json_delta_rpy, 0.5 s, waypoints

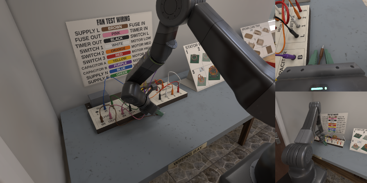R 558 65 837, 1 -66 -75, -100 -2 0, 24. Base. Camera 30 431 1335, 78 -38 -49, -48 -88 -9

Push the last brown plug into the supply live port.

{"arm": {"position": {"x": 0.1, "y": 0.4, "z": 0.3}, "rotation": {"roll": -0.1, "pitch": -0.1, "yaw": 0.0}, "grip": 0.00}, "base": {"forward": -0.1, "left": 0.1, "turn_left": 0.0}}
